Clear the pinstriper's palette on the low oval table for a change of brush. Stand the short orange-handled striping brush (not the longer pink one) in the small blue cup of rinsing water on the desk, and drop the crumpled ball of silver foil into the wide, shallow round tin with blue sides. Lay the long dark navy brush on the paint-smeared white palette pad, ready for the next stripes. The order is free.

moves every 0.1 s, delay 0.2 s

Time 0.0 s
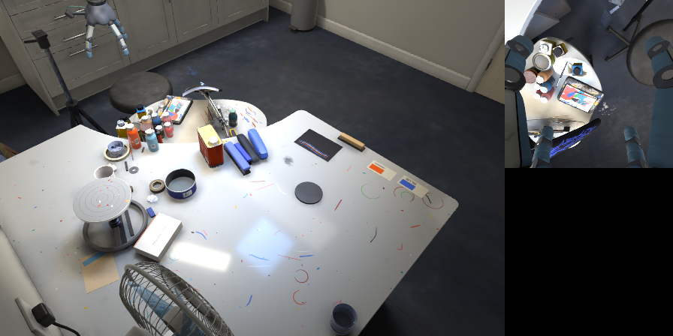C547 R369658547494600498548505588150t500414647i586500647m500586647r414500647e422615590

hold
R500506500498500502500t500504500i496500500m500496500r504500500
R501515499494499505500t500507500i493500500m500493500r507500500
R502526501490499509500t500510500i490500500m500491500r509500500
R503533502486500514500t500510500i490500500m500490500r510500500
R508532507483500519500t500508500i490500500m500490500r510500500
R513525512481500523500t500506500i490500500m500489500r511500500
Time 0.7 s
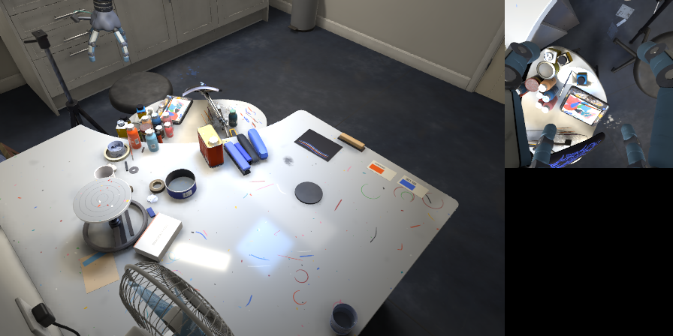C547 R369666547483598487546519587138t500423647i576500647m500577647r423500647e428621595

R512515511487495521500t500505500i489500500m500489500r511500500
R507505506497488514500t500506500i489500500m500489500r511500500
R501499500506481511500t500507500i489500500m500489500r511500500
R501500502512475512500t500508500i489500500m500489500r511500500
R502500501514471514500t500508500i489500500m500489500r511500500
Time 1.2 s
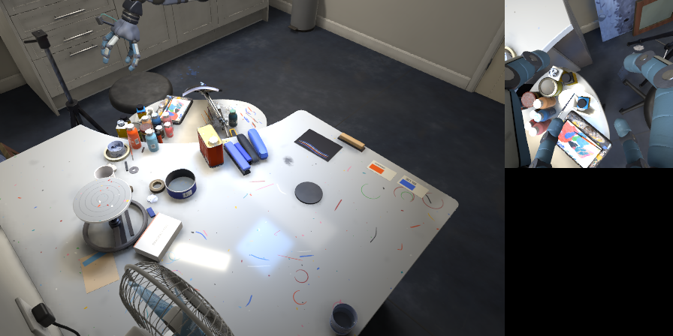C547 R373675550457583465523548585110t500434647i560500647m500560647r440500647e451635614

R502500501515470515500t500508500i489500500m500489500r511500500
R501500501515470515500t500508500i489500500m500488500r512500500
R502500502515470515500t500508500i488500500m500488500r512500500
R501500502515471515500t500509500i488500500m500488500r512500500
R502500501516471515500t500510499i488500499m500488499r512500499
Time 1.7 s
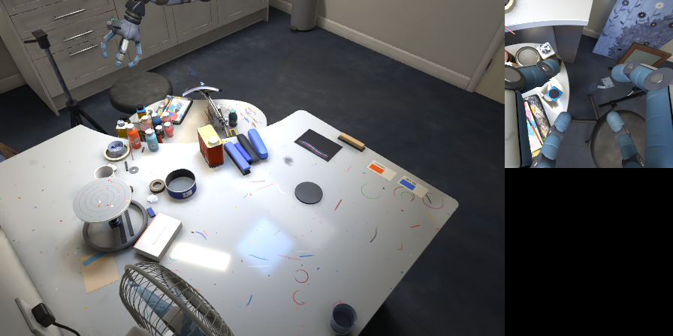C547 R374675551455581463463521591081t500447647i544500647m500544647r456500647e453635616

R501499501516471516500t500511499i488500499m500488499r512500499
R502499501516471515500t500511500i488500500m500488500r512500500
R502500501513476513500t500511500i488500500m500488500r512500500
R501500501510482510500t500511500i495500500m500495500r505500500
R500500501506489506500t500511500i495500500m500495500r505500500
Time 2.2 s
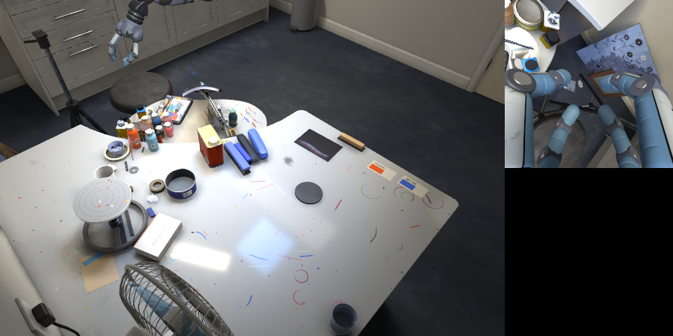C547 R375674551452579461421480557048t500463647i527500647m500526647r474500647e456636617

Rt500511500i497500500
Rt500503498i493500497m500493497r507500497
Rt500513493i477500488m500477488r523500488
Rt500502500i500500501m500501500r499500500
Ri506500503m500507503r493500503 B505503503
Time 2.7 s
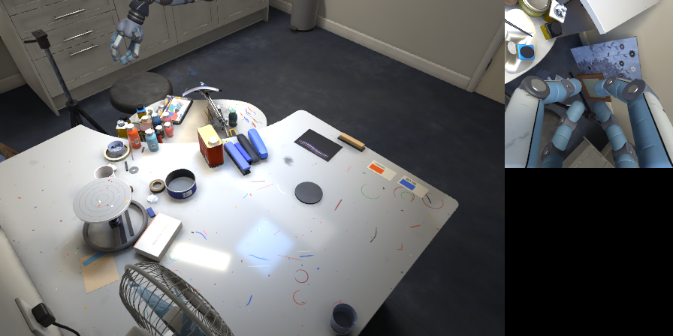C547 R375674552452578460416470545018t500479644i513500643m500513643r487500643e456636618

Rt500497504m500510505 B516510511
Rt500505498i492500496m500492496r508500496 B528519519
Rt500515491i477500486m500476486r524500486 B534523523
Rt500499501i503500501m500503501r497500501 B532522521
Rt500494504 B522515515
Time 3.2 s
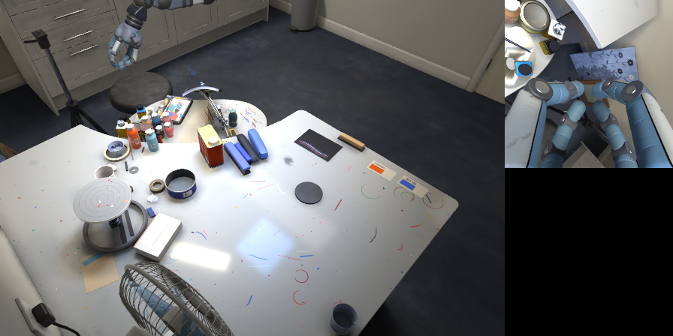C547 R376674538453578458414470541014t500483645i513500644m500513644r487500643e455636611

hold
hold
Rr498500501
hold
hold
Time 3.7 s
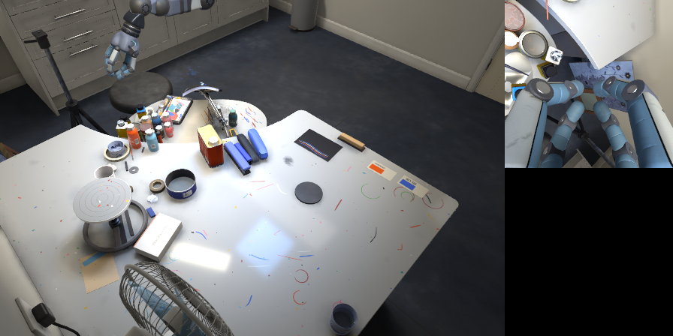C547 R377674526455578457412470538023t500480647i519500646m500519646r481500646e454636598

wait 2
R500503500e500503500
R500510500e500510500
R500518500e500517500
R500524500e500520500
R500525500e501520501
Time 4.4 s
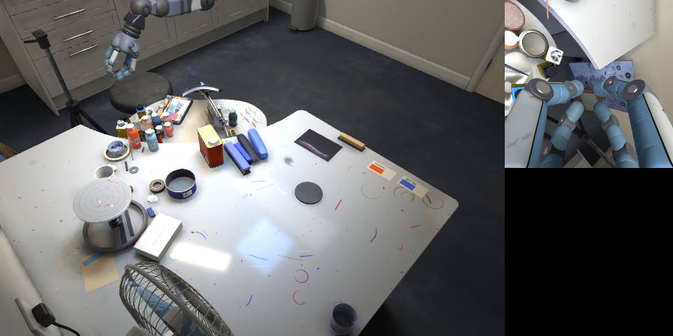C547 R377676526455578457412470538023t500480647i519500646m500519646r480500646e454638599

R500521500e501520500
R500519500e500520500
R500516500e500520500
R500510500e499516499
hold
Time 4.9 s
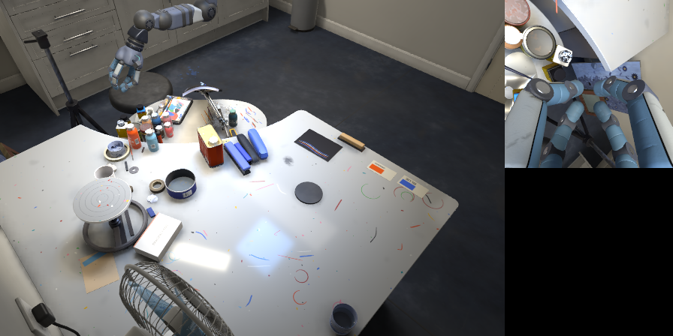C547 R377689526455578457412470538023t500480647i519500646m500519646r480500646e454649599

hold
hold
hold
R501500500501499500500
R502502501504495501500
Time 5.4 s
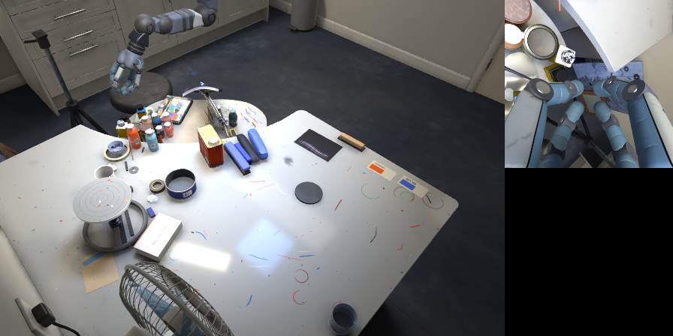C547 R377691526455578457412470538023t500480647i519500646m500519646r480500646e454653599

R503505501508490502500
R505509501512484503500
R507511501516478504500
R509513502518474505500
R510514501518471506500
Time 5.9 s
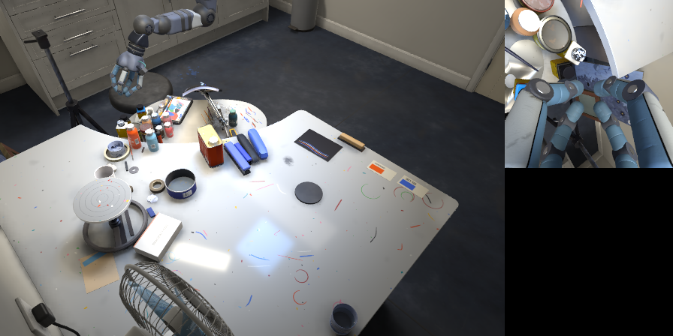C547 R379694527460583460408463516023t500480647i519500646m500519646r480500646e453653598

R510515501517469506500
R510517502517469506500
R509518502516469505500
R510520501516470502500
R505522501514477498500
